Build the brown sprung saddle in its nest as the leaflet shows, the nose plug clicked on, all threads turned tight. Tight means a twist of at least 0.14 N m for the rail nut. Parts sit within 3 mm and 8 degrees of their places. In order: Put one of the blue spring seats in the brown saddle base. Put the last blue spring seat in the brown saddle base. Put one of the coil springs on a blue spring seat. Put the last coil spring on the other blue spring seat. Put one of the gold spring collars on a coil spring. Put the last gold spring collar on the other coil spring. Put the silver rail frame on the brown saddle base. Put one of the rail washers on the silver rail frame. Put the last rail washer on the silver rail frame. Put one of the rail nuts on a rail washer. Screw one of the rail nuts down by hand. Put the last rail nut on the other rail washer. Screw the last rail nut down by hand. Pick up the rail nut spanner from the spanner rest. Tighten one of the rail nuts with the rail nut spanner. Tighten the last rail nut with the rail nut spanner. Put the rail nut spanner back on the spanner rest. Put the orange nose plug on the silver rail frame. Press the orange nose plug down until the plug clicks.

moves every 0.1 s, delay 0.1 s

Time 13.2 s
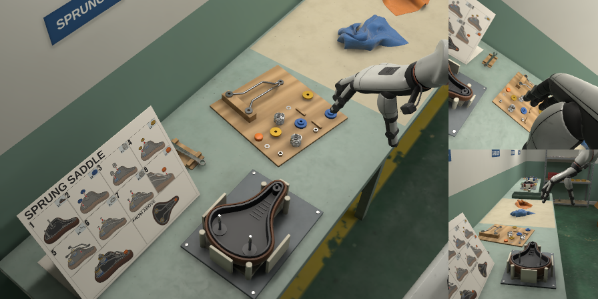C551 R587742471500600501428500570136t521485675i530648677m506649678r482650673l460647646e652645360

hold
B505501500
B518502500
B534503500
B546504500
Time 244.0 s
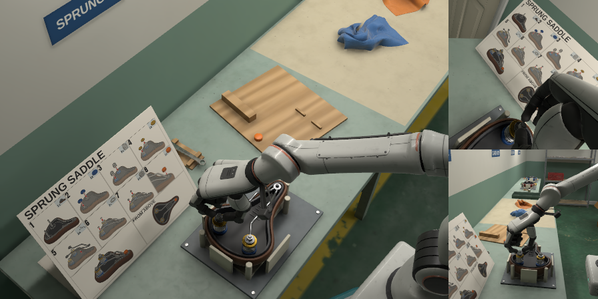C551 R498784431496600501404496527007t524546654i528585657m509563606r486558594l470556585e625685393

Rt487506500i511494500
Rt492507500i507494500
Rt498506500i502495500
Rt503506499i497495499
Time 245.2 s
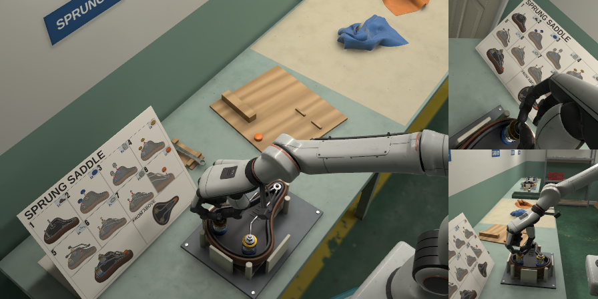C551 R498784431496600501404496527000t519552655i530579657m509563606r486558594l470556585e625685393

Rt507503498i496498498
Rt506503498
Rt503499499i499501499
Rt501496500i499504500
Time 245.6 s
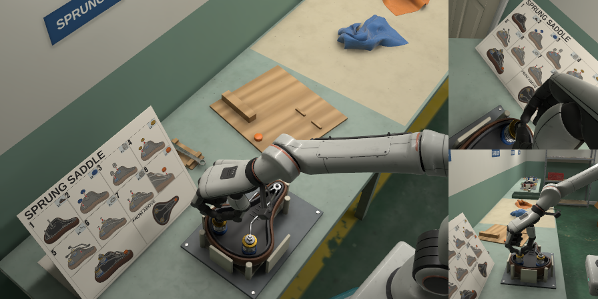C551 R498784431496600501404496527000t525551654i526581657m509563606r486558594l470556585e625685393

Rt500495500i500505500
Rt496497500i504503500
Rt490501500i509499500
Rt487505500i512495500
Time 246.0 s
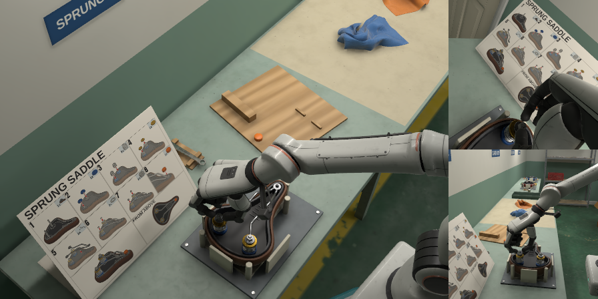C551 R498784431496600501404496527006t521547654i530585657m509563606r486558594l470556585e625685393

Rt489506500i509494500
Rt496506500i504494500
Rt501506500i498495499
Rt505506499i496494498
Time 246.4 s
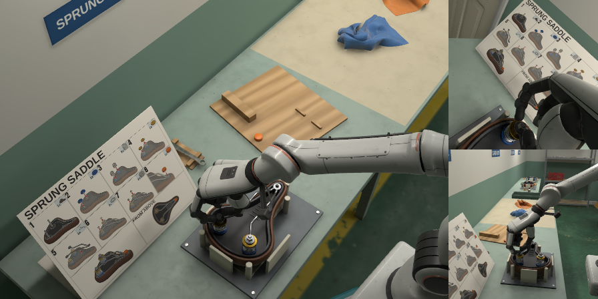C551 R498784431496600501404496527000t511553654i539578657m509563606r486558594l470556585e625685393

Ri496496499
Rt504502499i497498499
Rt504501499
Rt506501499i497499498
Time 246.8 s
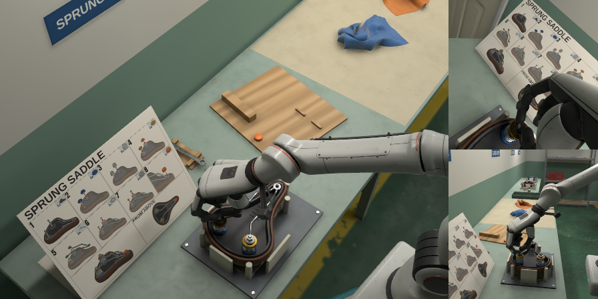C551 R498784431496600501404496527000t514555654i535577657m509563606r486558594l470556585e625685393

Rt507501499i496499499
Rt508501499i495499499
Rt508501498i495499498
Rt507502498i495498498
